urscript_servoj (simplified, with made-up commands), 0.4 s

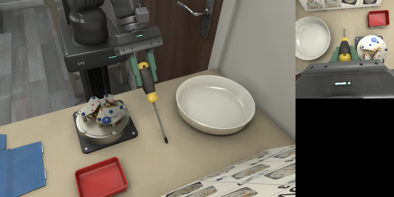R joints -17 26 112 -28 13 38, 549 63 120, 52 5 -85, 8 -100 0, 31. Torso joints 460. Camera 975 -101 485, -68 27 -69, 36 93 1
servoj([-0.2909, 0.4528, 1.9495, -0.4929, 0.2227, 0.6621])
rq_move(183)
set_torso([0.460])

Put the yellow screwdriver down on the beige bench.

servoj([-0.3005, 0.5209, 1.8071, -0.1170, 0.5493, 0.3108])
rq_move(254)
